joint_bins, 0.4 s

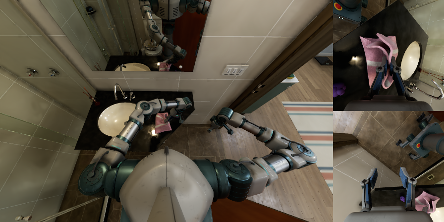R joints 47 77 -63 130 73 -84 9, 325 -336 991, 0 -1 -100, -69 73 0, 58. L joints 77 -13 -111 55 95 -113 83, 397 -3 952, -33 64 -70, -8 72 69, 5. Torso joints 487. Base. Head 0 62. Camera 53 -6 1771, 47 0 -88, 0 -100 0

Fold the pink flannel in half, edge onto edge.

128 128 128 128 128 128 128 154 131 129 126 126 135 129 122 0 128 128 128 128 128 128
